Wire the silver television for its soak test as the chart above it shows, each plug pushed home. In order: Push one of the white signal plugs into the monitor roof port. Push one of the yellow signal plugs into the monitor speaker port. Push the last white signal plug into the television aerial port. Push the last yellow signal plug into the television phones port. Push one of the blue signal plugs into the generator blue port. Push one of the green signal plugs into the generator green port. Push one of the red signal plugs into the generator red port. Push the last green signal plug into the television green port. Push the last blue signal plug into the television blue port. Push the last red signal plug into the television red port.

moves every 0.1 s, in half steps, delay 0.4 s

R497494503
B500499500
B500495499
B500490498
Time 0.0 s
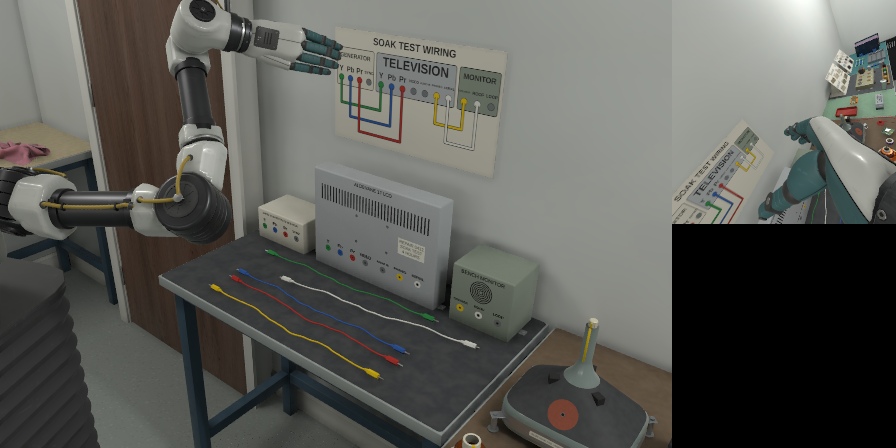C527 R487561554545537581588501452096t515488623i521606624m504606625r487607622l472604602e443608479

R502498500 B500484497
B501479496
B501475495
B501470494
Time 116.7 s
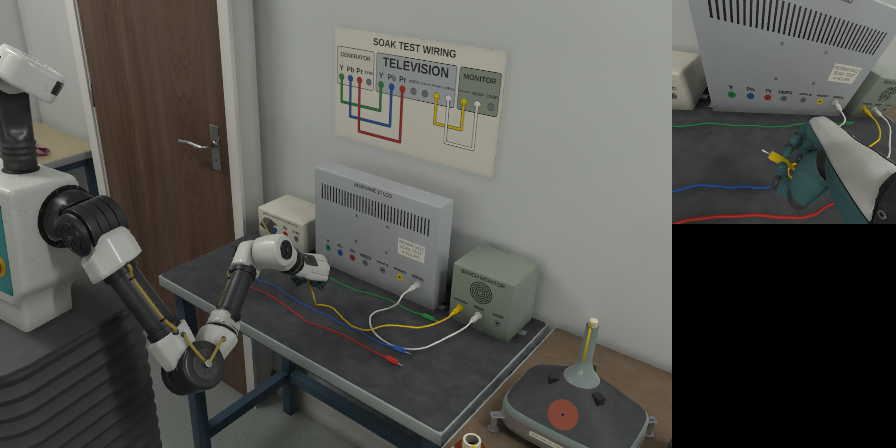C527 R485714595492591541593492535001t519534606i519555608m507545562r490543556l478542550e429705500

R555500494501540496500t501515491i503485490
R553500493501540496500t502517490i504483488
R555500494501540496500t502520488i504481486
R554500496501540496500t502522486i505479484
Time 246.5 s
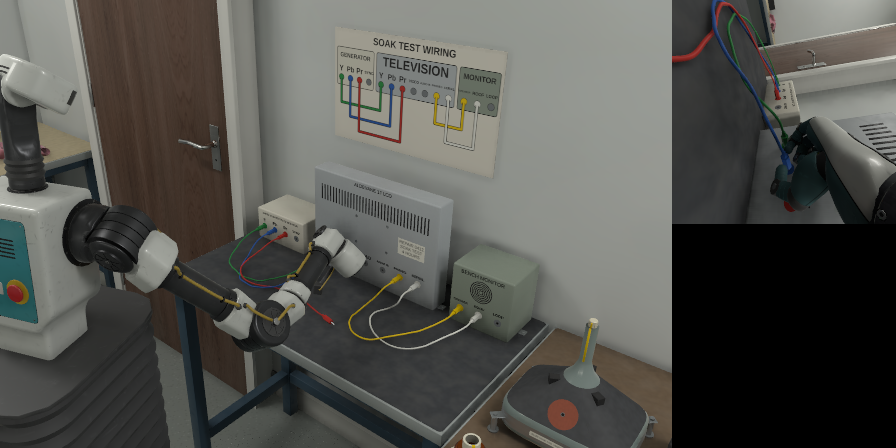C527 R499718635528566570429466561008t518531606i518564608m507543573r490541564l478540556e460695521

Rt500501498i500496498
Rt501511493i502488492m500500498r500500498l500500498
Rt503520486i505481485m500500497r500500497
Rt503522485i505479484m500500497l501500497
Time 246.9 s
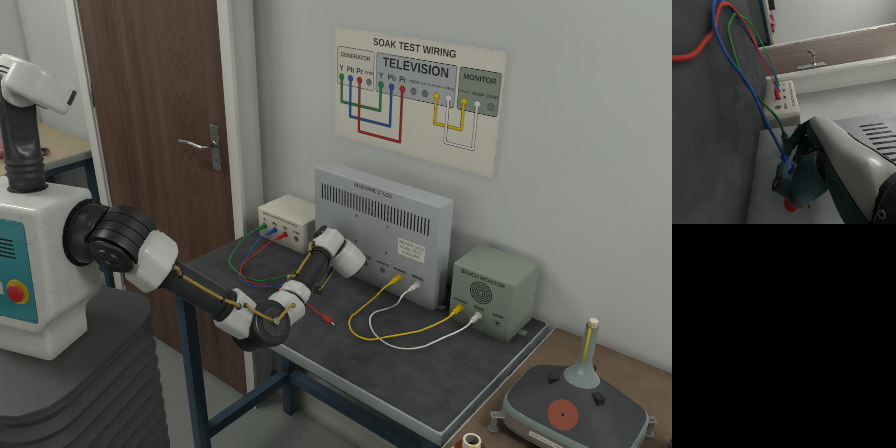C527 R499718635528566570429465561002t518535606i519559608m507543574r490541566l479539559e460695521

Rt503524484i505477483m500500497r500500497l501501497
Rm500500497r500500497
Rm500500497l500500498
Rm500500497r500500497l500500498
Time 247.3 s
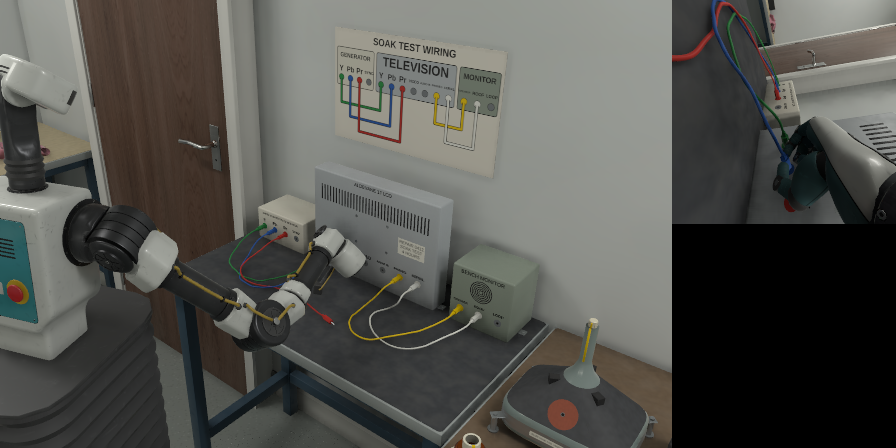C527 R499718635528566570429465561000t518535605i518558608m507543572r490541564l479539558e460695521

hold
Rm500500497r500501497l500501498
R498496500
R505496507
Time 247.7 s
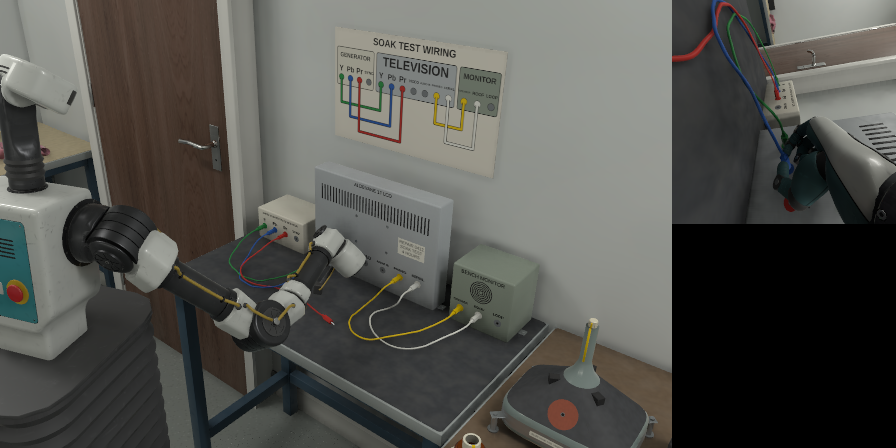C527 R499718635528566570429465561000t518536606i519558608m507544568r490540561l479540555e460695521

R510494512502500500500i505476481m500501498r500501498l500501498
R513494515510502510500
R511496513519500523500
R510494508526500528500m500501499r499501499
R509496506526502530500
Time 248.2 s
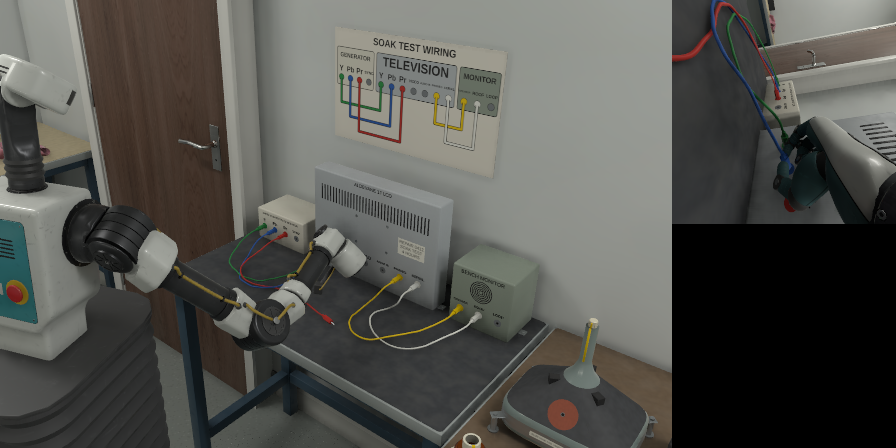C527 R500718636528566570429465561000t518536606i519558608m507544564r490541557l478541552e460694523

R507496506526502530500
R507496504523500526500
R507496506507500506500
R505496507487502485500
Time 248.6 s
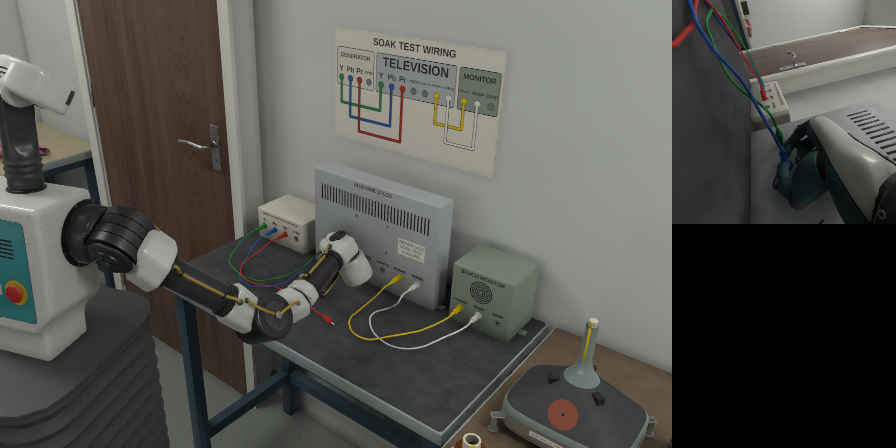C527 R500718637518560578436447555000t518536606i519558608m507545563r490542556l478542551e462692524

R505494507475502474500
R506494508474500470500
R506494508474500470500
R506494508476502470500
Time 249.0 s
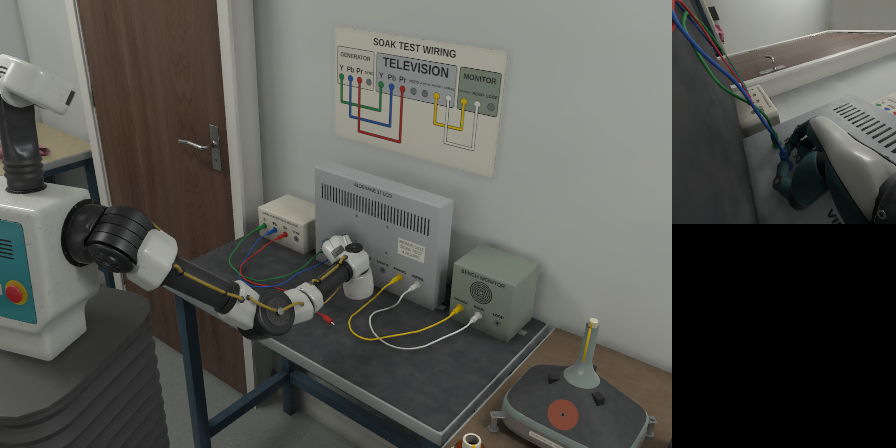C527 R500718637513555583441438551001t518536606i519558608m507545563r490543556l478542551e462691525

R506494508484502480500
hold
R500494500
R495494495
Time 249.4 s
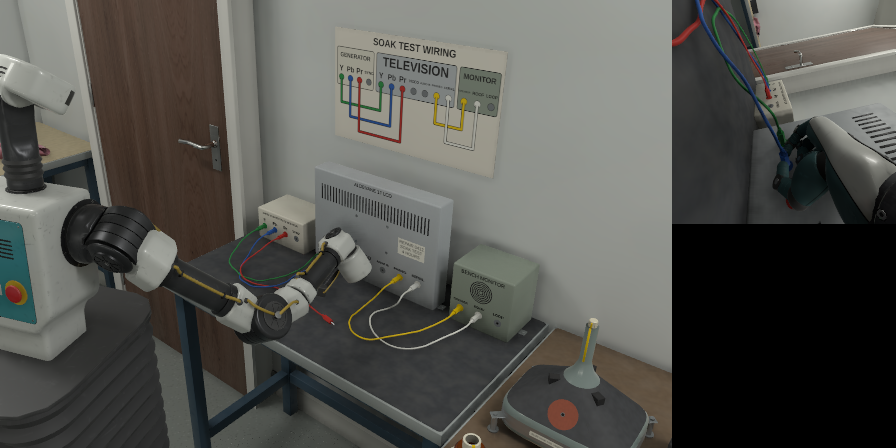C527 R501718637526565572430461560001t518536606i519558608m507545563r490543556l478542550e461693525

R494496492498500500500
hold
hold
hold
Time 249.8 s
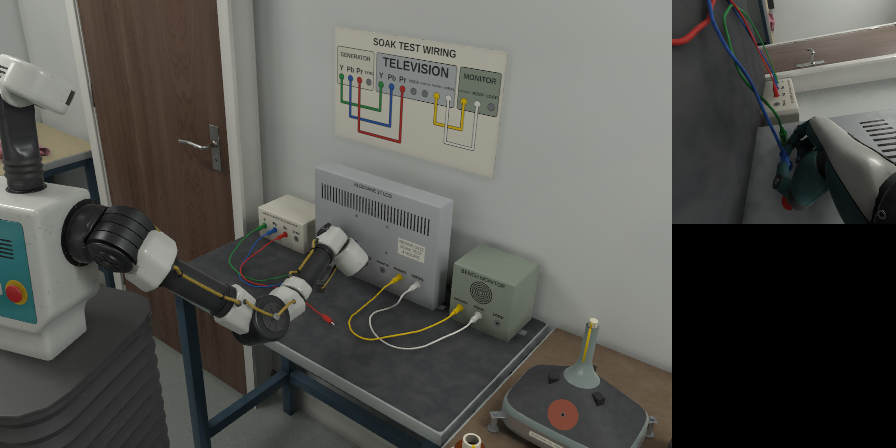C527 R501718637528565570429465561001t518536606i519557608m507545563r490543556l478542551e460694525

Rt503518489i504481486
Rt501506497i501493496
Rt500499500i500501500
Rt500497500i500503500
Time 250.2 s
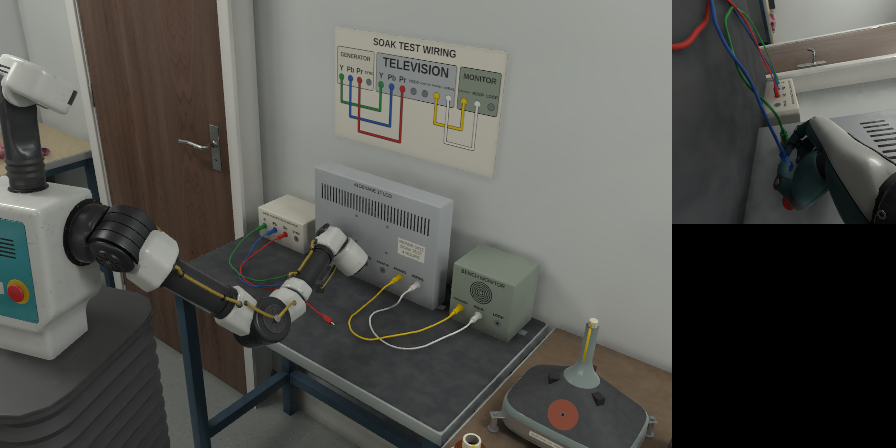C527 R500718636528566570429466561000t517536606i519557609m507545563r490543556l478542551e460694524

Rt500494500i500506500
Rt500492502i499508499m500499505r500500503l500499504
Rt500496500i499505499m500498507r500499503l500499503
Ri499502499m500499508r500498507l501498506
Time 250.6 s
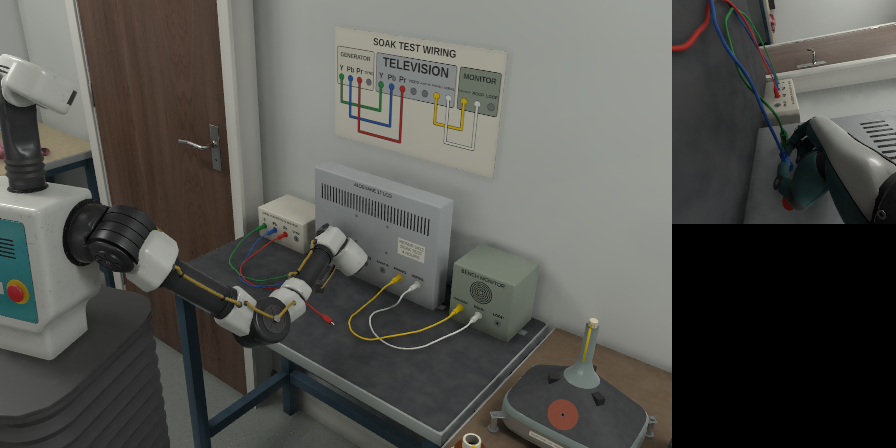C527 R500718636528566570429466561003t517535606i519559609m507545563r490543556l478542551e460694523

R496494499m499500506r500499504l500499502
R497488495i500499500m499500505r500500504l500500502
R496482491r500500502l500500502
R494472482496502499500m500500502r500500502
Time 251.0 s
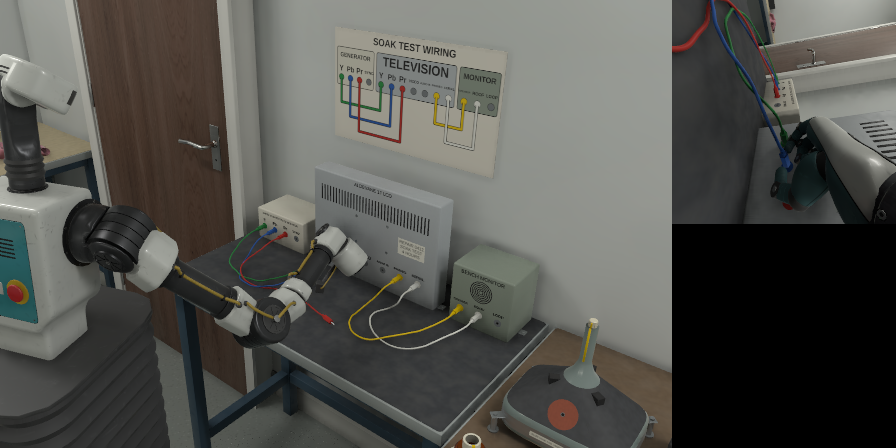C527 R500718636528566570429466561011t517529607i518565608m507544569r490541559l478540554e460694523

R489466477490506500500r500500502
R480466471480510500500r500500502l501500502
R474470470473514500500
R475476476477518503500r500499501
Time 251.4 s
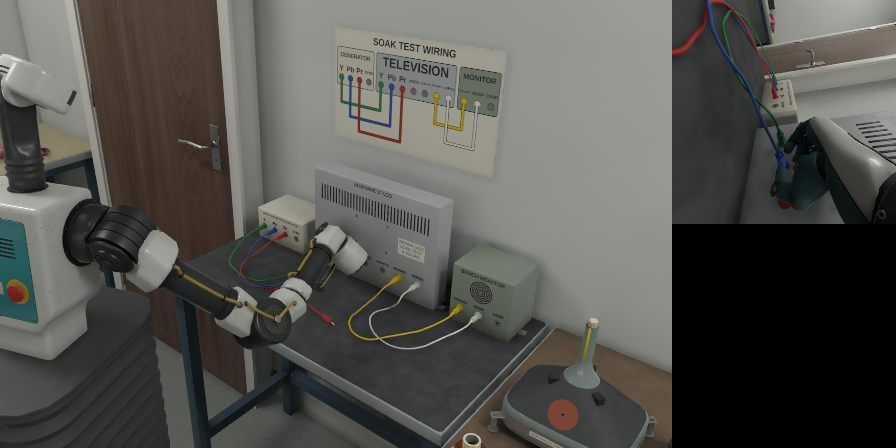C527 R500716635528566569429466562010t517529606i518565608m506543574r490541563l478540557e461694522

R477482483486524509500
R481490492495528515500
R484494500502530519500l500499500
R485498505507532522500
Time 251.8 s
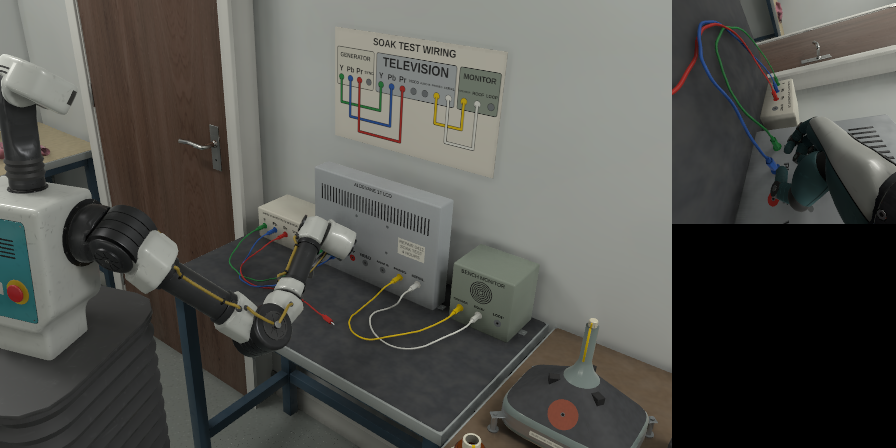C527 R497710629533575557434476571010t517529606i518565608m506544574r490541565l479540559e461694517

R485496505509532523500
R485496503507532522500
R485496503507532522500
R485498505508532520500
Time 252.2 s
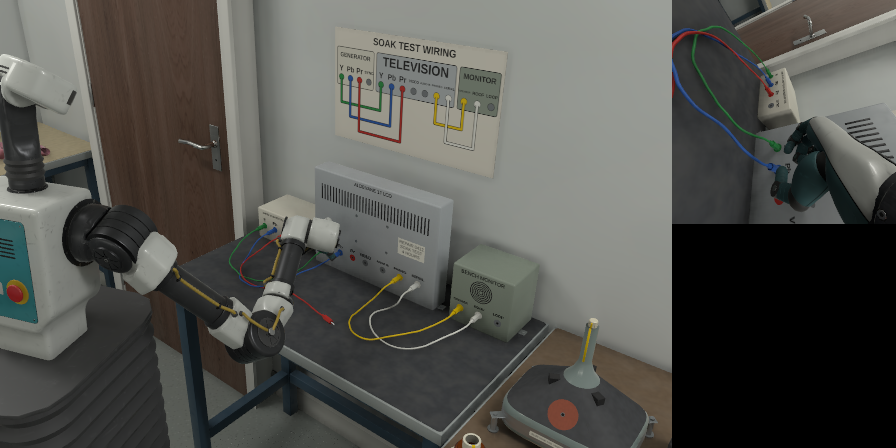C527 R493709627534581547456470585010t517529606i518565608m506544574r490540566l478539559e456699516

R485498505508532520500
R485498503507532522500
R485496503507532522500
R485496503508532520500
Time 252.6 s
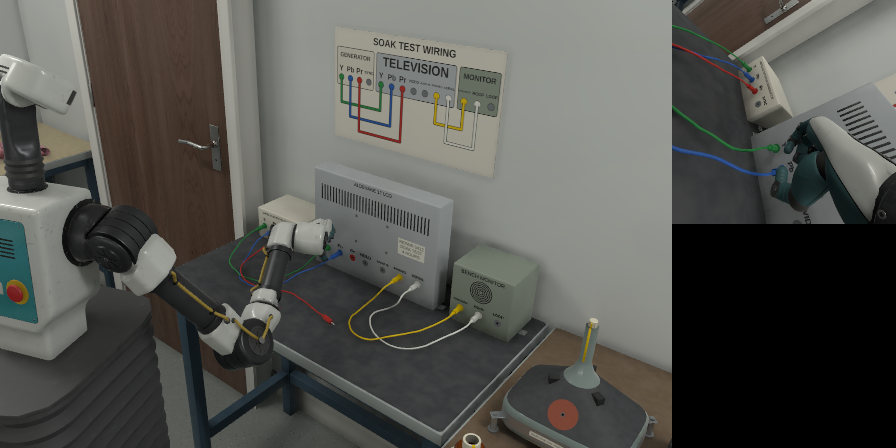C527 R490709628531584544482460590010t517529606i518565608m506544574r490540566l478539559e450704517

R483496504508532520500
R483498504507532522500
R485498503507532522500
R485498503507532522500
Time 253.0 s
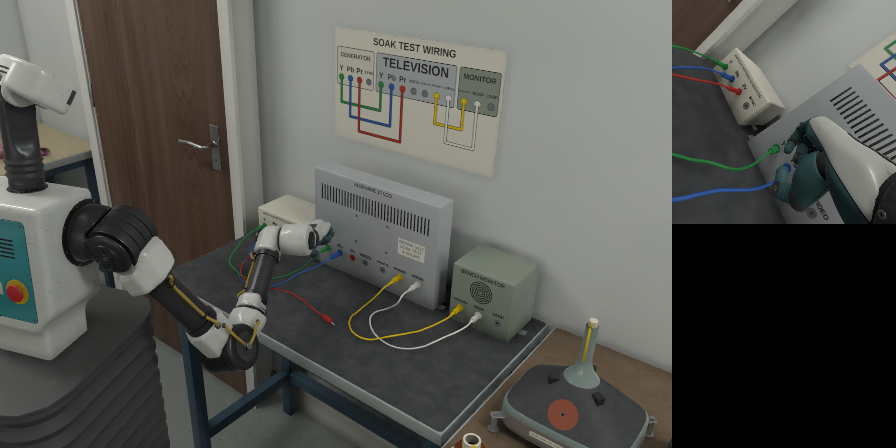C527 R487709629528587542510454588010t517529606i518565608m506544574r490540566l478539559e442709521

R485496503508532520500
R485496503508532520500
R485496505507532522500
R485498505507532522500
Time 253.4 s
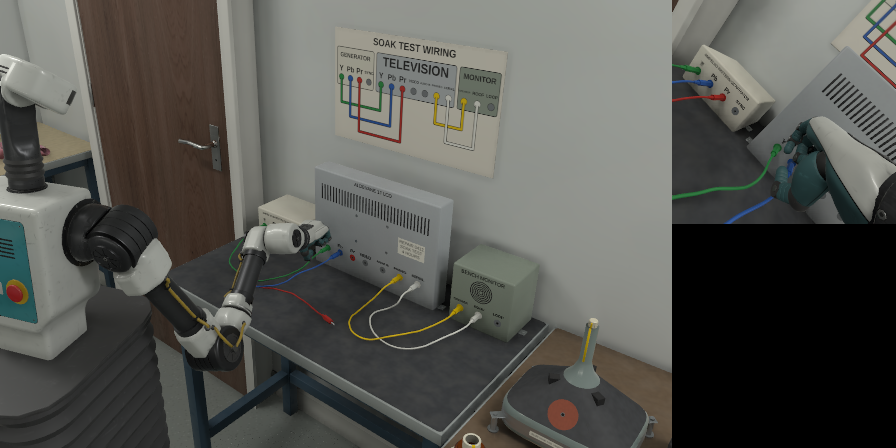C527 R485710630524588541534453581010t517529606i518565608m506544574r490540566l478539559e435711524

R485498505507532522500
R485498503506532520500
R485496503506532520500
R485496505507532522500
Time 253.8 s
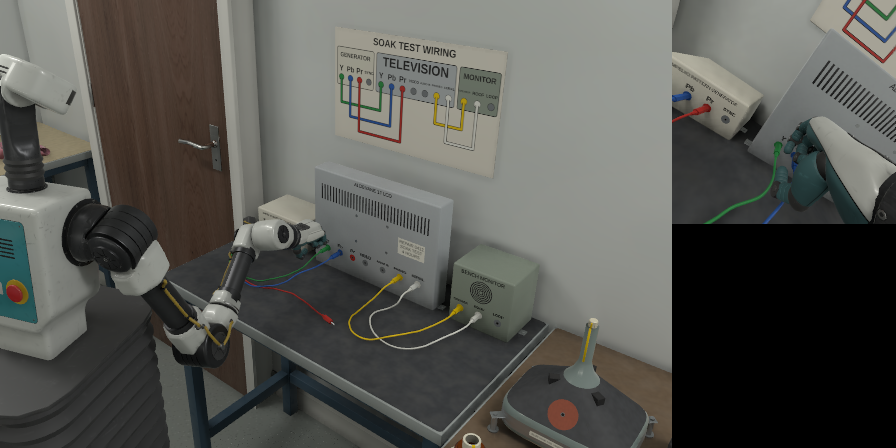C527 R481710631518589541562457566010t517529606i518565608m506544574r490540566l478539559e425713531

R483496504507532522500
R485496505507532522500
R485498503507532522500
R485496503508532520500
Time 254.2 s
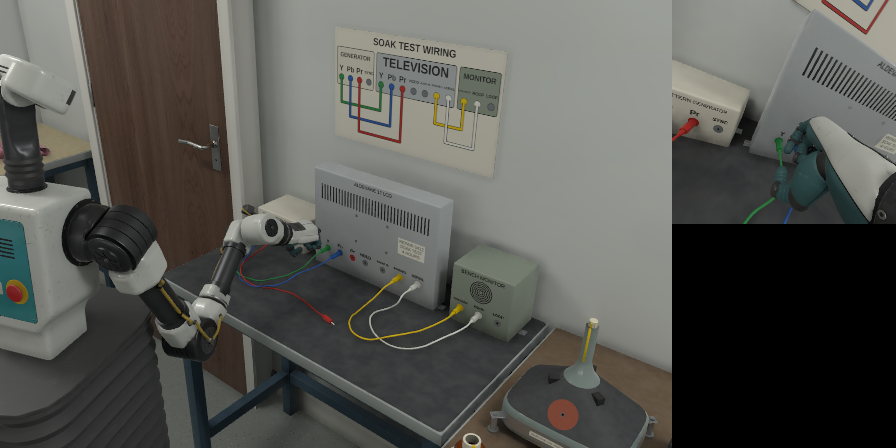C527 R479710632514590541579464550010t517529606i518565608m506544574r490540566l478539559e420713536

R483496502508532520500
R483498504507532522500
R485498505507532522500
R485496505505532522500
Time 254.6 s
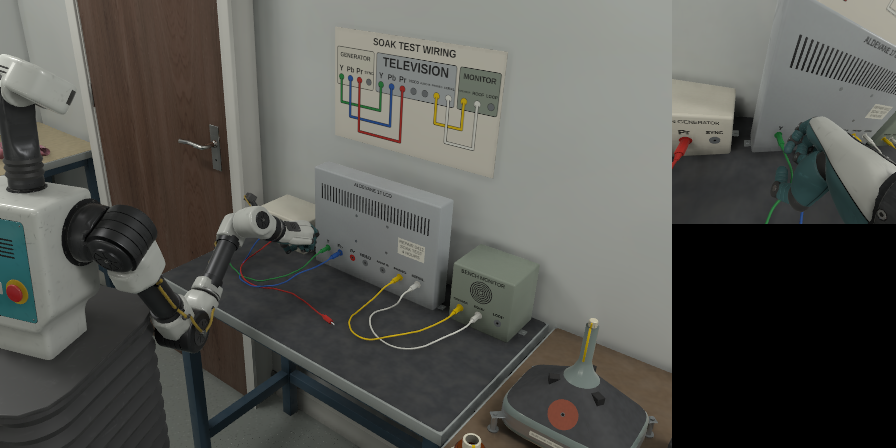C527 R476710633509589544594478525010t517529606i518565608m506544574r490540566l478539559e413711543

R485496505507532522500
R483496504507532522500
R485498503507530522500
R485496503507530522500
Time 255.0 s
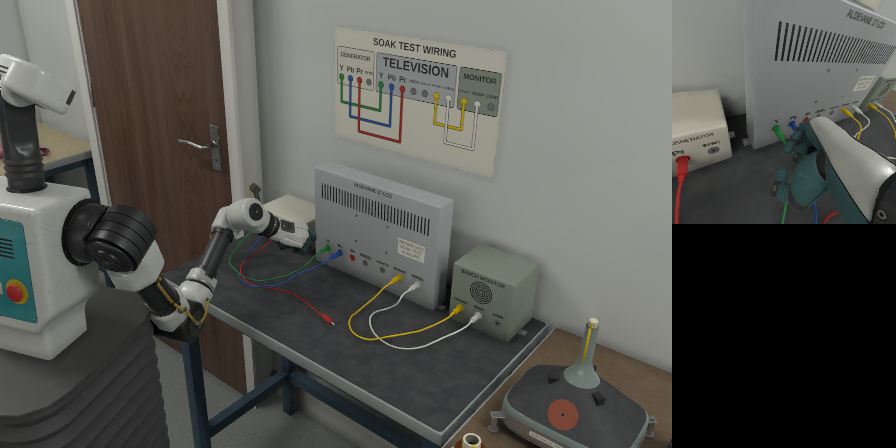C527 R473710634506588547600493501010t517529606i518565608m506544574r490540566l478539559e410708549

R485496505507532522500
R483496504507532522500
R483496504506532520500
R485496503506532520500
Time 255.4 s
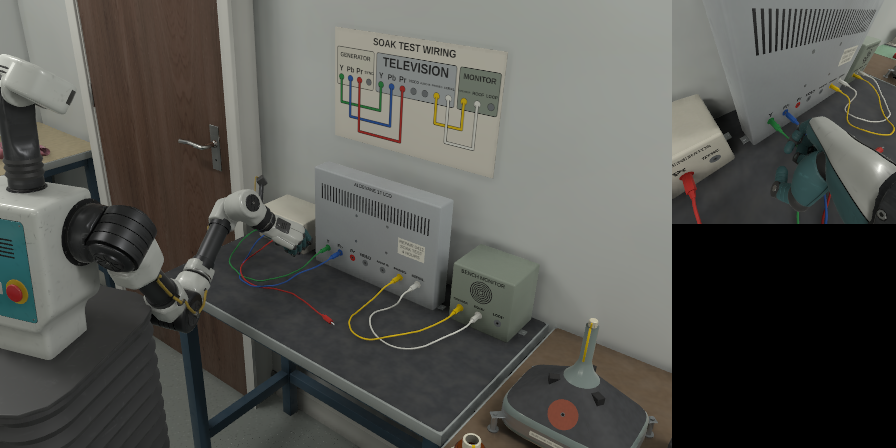C527 R470710635503586551597510479010t517529606i518565608m506544574r490540566l478539559e409705554

R485496503506528520500
R487496503506522518500
R491496502504516511500
hold
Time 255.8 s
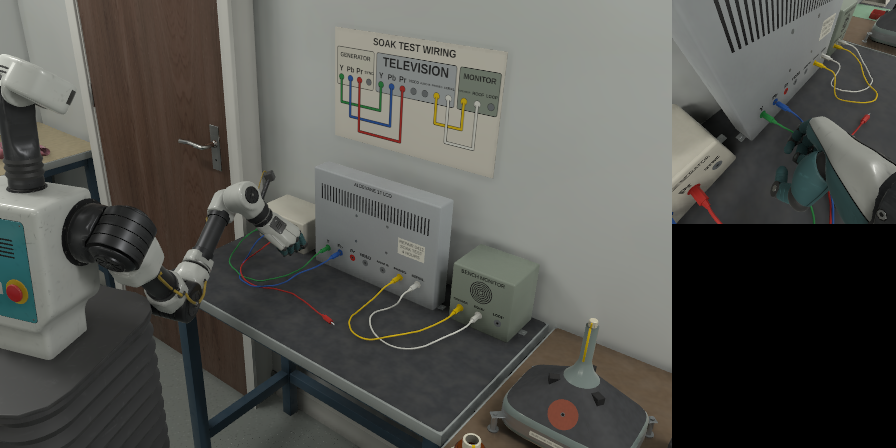C527 R467710636502584555587525458010t517529606i518565608m506544574r490540566l478539559e408701559

R496496499502502502500
hold
R498496498500500500500
B500499499
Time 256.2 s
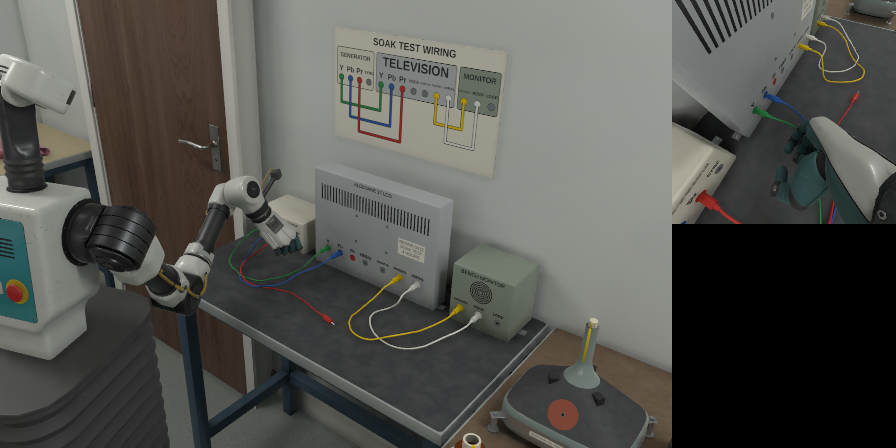C527 R465710637502582557579534448010t517529606i518565608m506544574r490540566l478539559e408699561

B498494489
B494486473
B491479460
B490478459
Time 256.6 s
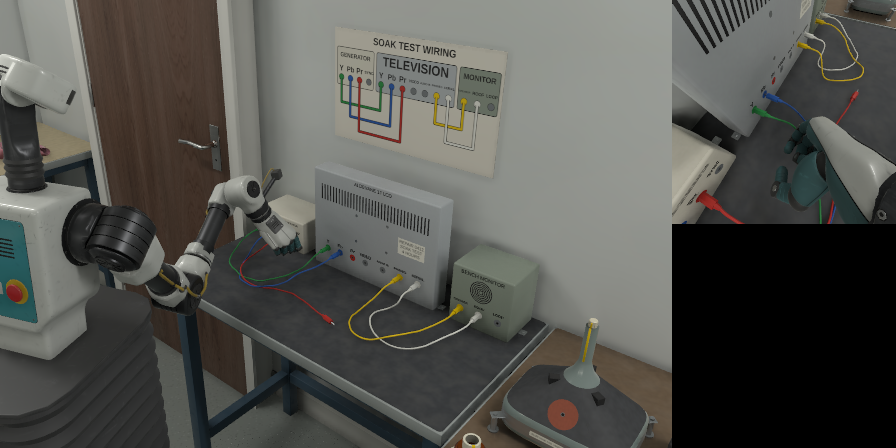C527 R465710637502582557578535448010t517529606i518565608m506544574r490540566l478539559e409699561

B493485472
R495498503
hold
hold
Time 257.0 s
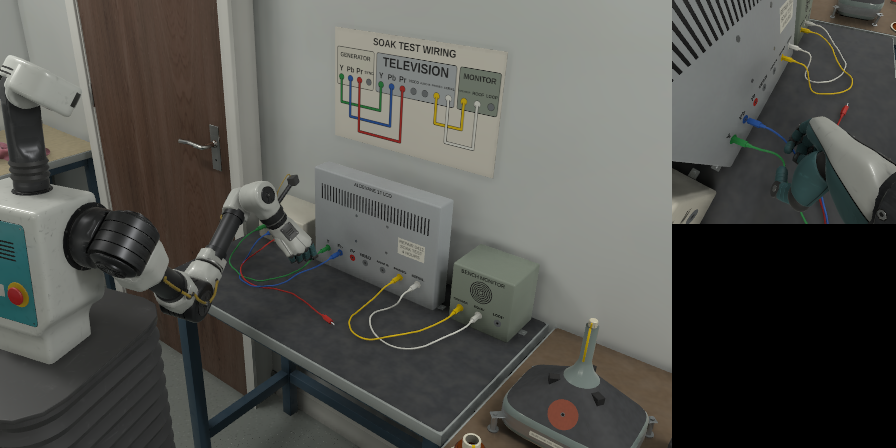C527 R483710620507582557573535441010t517529606i518565608m506544574r490540566l478539559e419700550

hold
hold
hold
hold
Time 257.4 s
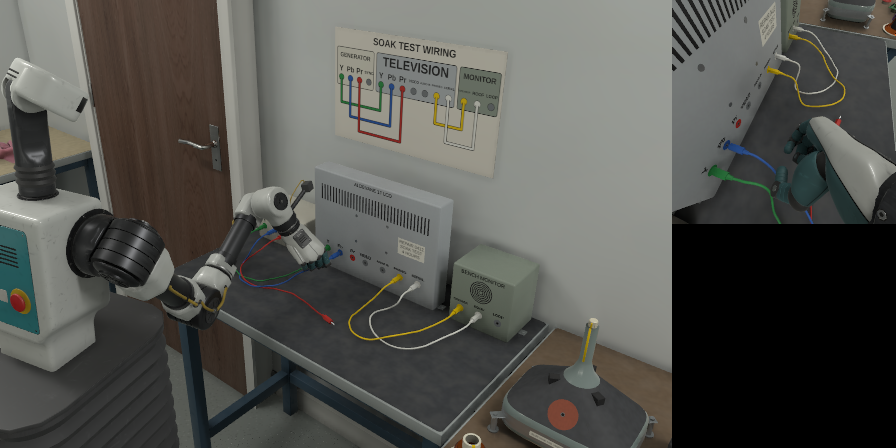C527 R485710618508582556572534440010t517529606i518565608m506544574r490540566l478539559e420699549

hold
hold
hold
R503498505
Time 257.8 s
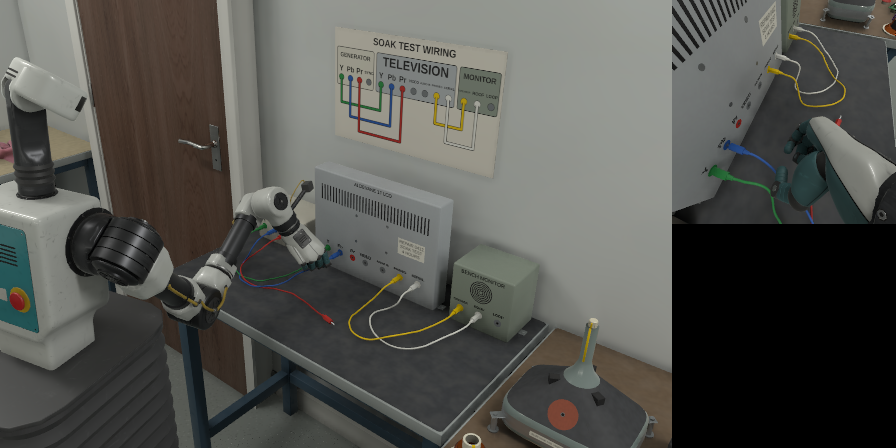C527 R486710617508582557572535440010t517529606i518565608m506544574r490540566l478539559e421699548

R510498510
R520498521
R526500528
R529500533
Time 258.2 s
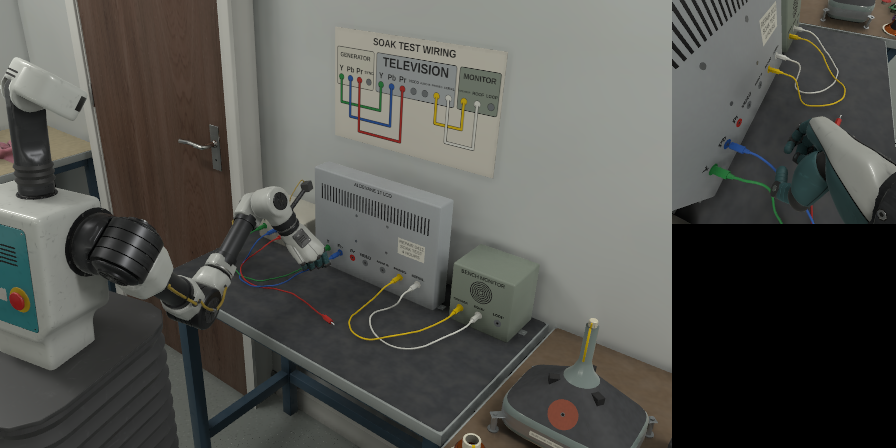C527 R486710618508582557572534440010t517529606i518565608m506544574r490540566l478539559e421699548

R531500534
R531498534
R528500531
R521500523500502498500
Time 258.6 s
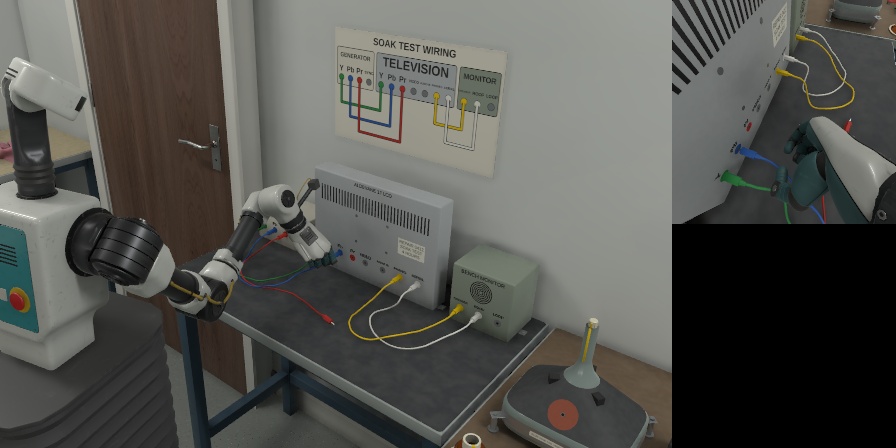C527 R490711622508582556572534440010t517529606i518565608m506544574r490540566l478539559e424696551

R513498515
R505496507
R500494502500500500500
hold
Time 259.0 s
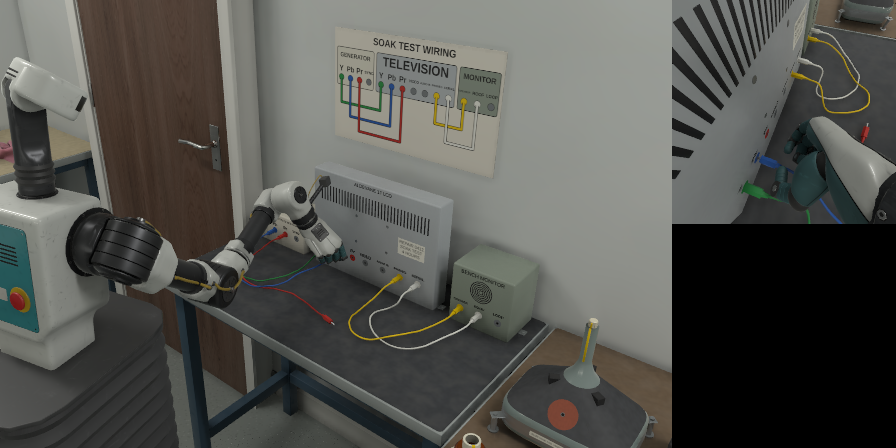C527 R498712630509582556572534439010t517529606i518565608m506544574r490540566l478539559e431689556

hold
hold
hold
hold
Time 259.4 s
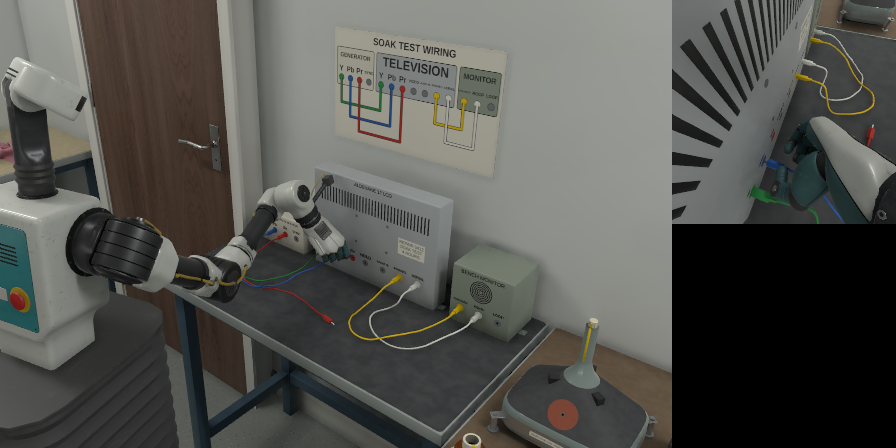C527 R499712631509582556571534439010t517529606i518565608m506544574r490540566l478539559e431688556

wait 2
R496506501
R495516505
R494522509
R493522511
R494518507
R493512503
hold
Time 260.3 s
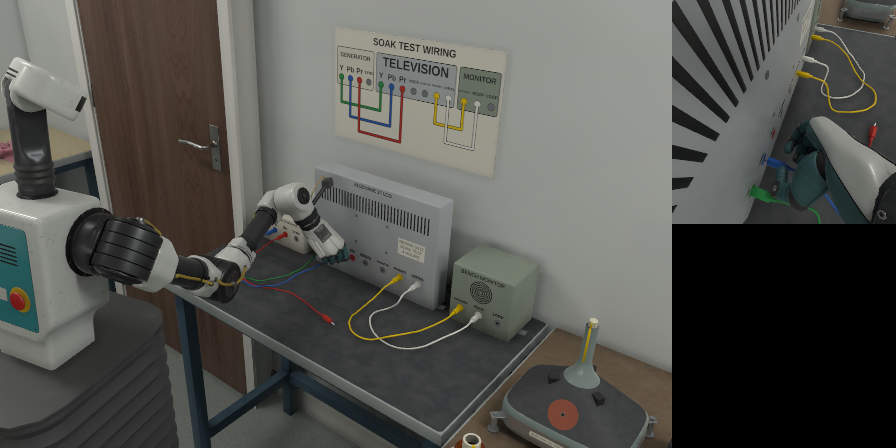C527 R498714632509582556571534439010t517529606i518565608m506544574r490540566l478539559e431688556

hold
R498496500
hold
Rt500505501i500495500
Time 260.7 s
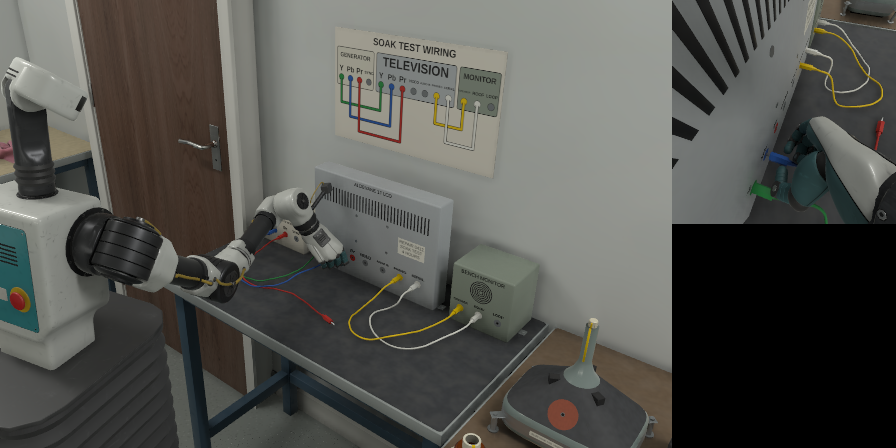C527 R497719633509582556571534439010t517529606i518565608m506544574r490540566l478539559e430688557

hold
Ri501495500
Ri501494500
hold
Rt500502499
Rt501503497i501495497
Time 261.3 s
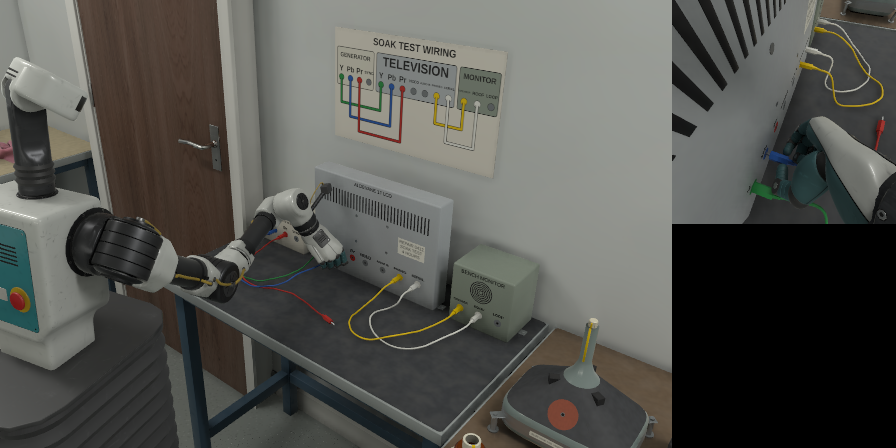C527 R497719633509582556571534439004t517534607i518561608m506544574r490540566l478539559e430688557

Rt502513492i503487491m500500497r500501498l501501498
Rt503521486i504480484r500500497
Rt503522485i505479483m500500497l501501497
Rt503523485i506477482m500500497r500500497
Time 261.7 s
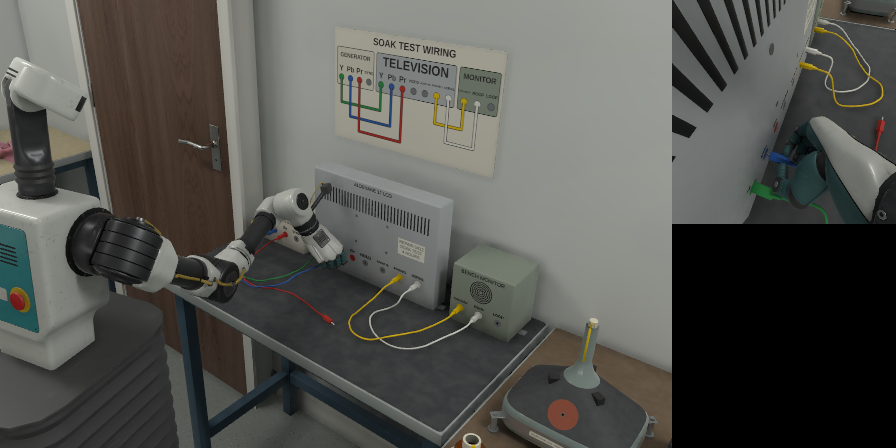C527 R497719633509582556571534439001t517534607i519557609m506544574r490540566l478539559e430688557

Rm500500497r500500497l501500498
Ri506476482m500500497l500500498
Ri506476481m500500497r500500497l500500498
hold
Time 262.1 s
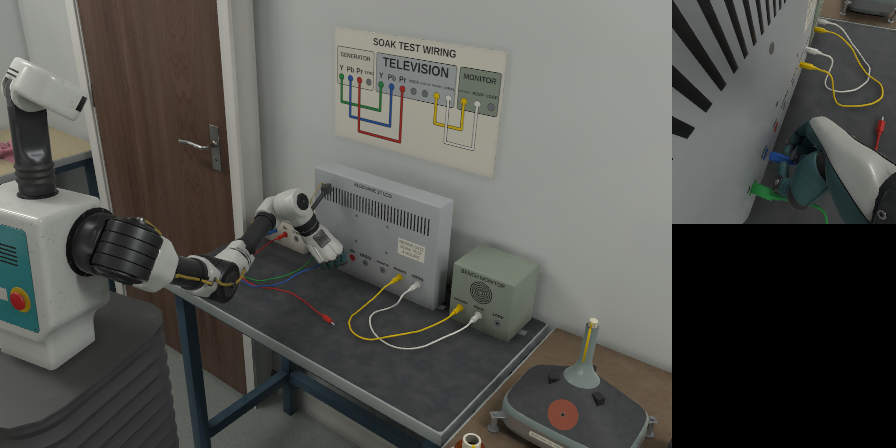C527 R497719633509582556571534439000t518536605i519557608m506544571r490540563l479540557e430688557

Rm500500497r500501497l500501498
hold
R498496502t503522485m500500497r500501498l500501498
R502496509500506502500
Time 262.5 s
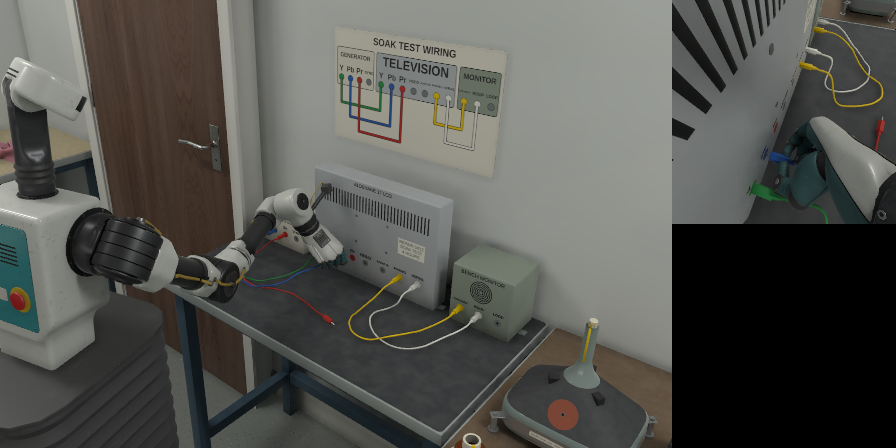C527 R498719633509582556571534439000t517536606i518557609m506544567r490540560l479540554e430688557

R507494516499510504500
R510490519507508514500t504521486m500501499r500501499l500501499
R513490517519504523500
R513490515527500526500
